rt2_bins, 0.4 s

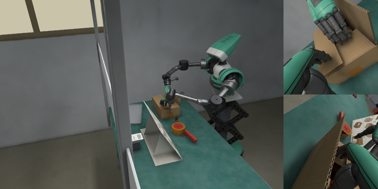R 532 71 113, 2 1 -100, -16 99 0, 96, tips 15 -8 123, 21 104 125, 4 107 125, -13 107 122, -28 104 102. L 588 232 122, 2 -2 -100, -25 97 -2, 96, tips 15 12 123, 23 -100 126, 4 -106 125, -13 -107 122, -28 -104 102. Base. Camera 832 1732 1021, -2 -89 -45, -100 4 -5

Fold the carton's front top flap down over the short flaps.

0 128 128 151 131 131 121 48 128 140 130 128 120 129 129 121 128 128 121 128 128 123 130 128 128 128 128 128 128 0 128 128 128 127 129 128 128 128 128 128 128 128 128 128 128 128 128 128
